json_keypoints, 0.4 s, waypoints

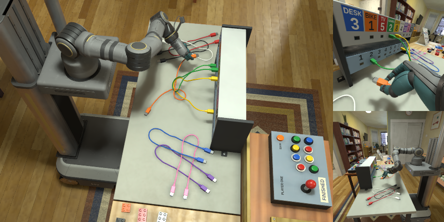R 488 178 92, 55 21 -81, 35 -94 0, 4, tips 13 28 104, 13 50 106, 6 38 53. Base. Camera 491 -824 1262, -6 51 -86, 99 12 0
{"arm": {"points": [421.9, 152.8, 189.1, 483.7, 189.2, 92.1, 492.0, 166.9, 92.0], "thumb": [12.9, 27.7, 104.3], "index": [13.2, 50.0, 105.9], "middle": [5.8, 38.1, 53.0]}, "base": [0.0, 0.0, 0.000]}

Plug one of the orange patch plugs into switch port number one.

{"arm": {"points": [468.6, 179.8, 182.6, 541.0, 191.4, 87.1, 541.4, 171.4, 87.1], "thumb": [15.0, 39.5, 100.4], "index": [15.0, 38.5, 102.1], "middle": [5.8, 38.2, 53.0]}, "base": [0.1, 0.0, 0.000]}
